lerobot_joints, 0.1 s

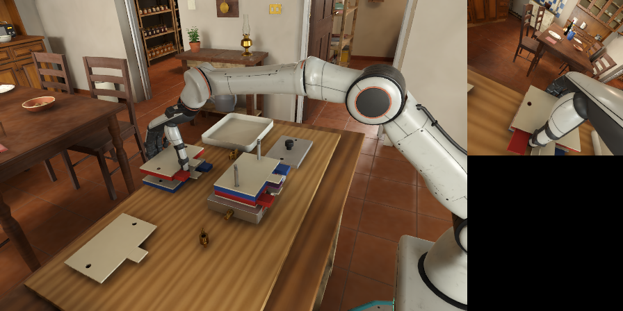R joints 1 40 58 -10 53 -9, 866 33 78, 0 12 -99, 100 -9 -1, 115, tips 20 -2 178, 30 133 179, 6 136 178, -18 139 173, -39 135 152. Torso joints 379. Base. Camera 302 627 566, 41 -75 -52, -89 -46 -5
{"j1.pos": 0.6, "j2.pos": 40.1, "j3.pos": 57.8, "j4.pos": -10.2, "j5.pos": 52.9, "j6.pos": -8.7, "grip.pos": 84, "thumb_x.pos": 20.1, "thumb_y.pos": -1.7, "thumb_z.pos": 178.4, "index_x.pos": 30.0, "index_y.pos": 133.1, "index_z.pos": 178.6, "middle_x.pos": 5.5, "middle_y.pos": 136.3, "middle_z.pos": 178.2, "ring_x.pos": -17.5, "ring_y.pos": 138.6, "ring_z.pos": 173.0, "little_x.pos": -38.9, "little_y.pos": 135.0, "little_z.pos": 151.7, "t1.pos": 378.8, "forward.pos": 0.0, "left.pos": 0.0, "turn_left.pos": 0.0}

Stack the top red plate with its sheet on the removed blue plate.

{"j1.pos": 0.4, "j2.pos": 40.0, "j3.pos": 58.3, "j4.pos": -10.6, "j5.pos": 52.1, "j6.pos": -7.9, "grip.pos": 73, "thumb_x.pos": 19.1, "thumb_y.pos": 35.4, "thumb_z.pos": 179.5, "index_x.pos": 29.0, "index_y.pos": 112.2, "index_z.pos": 179.6, "middle_x.pos": 5.7, "middle_y.pos": 126.6, "middle_z.pos": 178.3, "ring_x.pos": -17.6, "ring_y.pos": 131.8, "ring_z.pos": 173.4, "little_x.pos": -39.2, "little_y.pos": 134.2, "little_z.pos": 152.0, "t1.pos": 378.8, "forward.pos": 0.0, "left.pos": -0.1, "turn_left.pos": 0.0}
